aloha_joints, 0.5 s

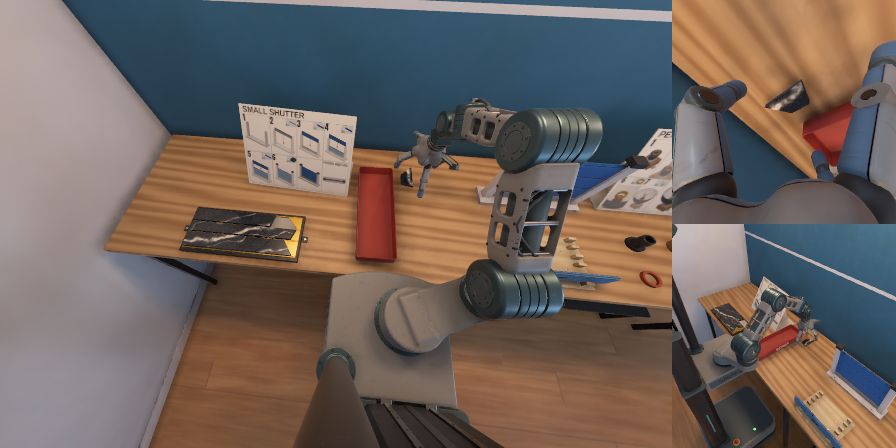R joints 68 -76 39 92 -2 32 -88, 625 -81 867, 29 6 -96, -12 99 3, 130, tips 0 -75 158, 124 0 138, 0 74 158, -124 0 138. Torso joints 583. Base. Head 6 63. Camera 4 169 1534, 45 4 -89, 10 -100 0
[1.192, -1.320, 0.673, 1.611, -0.028, 0.556, -1.537, 0.81, 0.000, -0.075, 0.158, 0.124, 0.000, 0.138, 0.000, 0.074, 0.158, -0.124, 0.000, 0.138, 0.583, 0.000, 0.000, 0.000, 0.098, 1.100]

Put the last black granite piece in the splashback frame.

[0.935, -0.980, 0.914, 1.282, 0.003, 0.941, -1.554, 0.84, 0.000, -0.076, 0.158, 0.124, 0.000, 0.138, 0.000, 0.076, 0.158, -0.124, 0.000, 0.138, 0.583, 0.000, 0.000, 0.000, 0.095, 1.099]
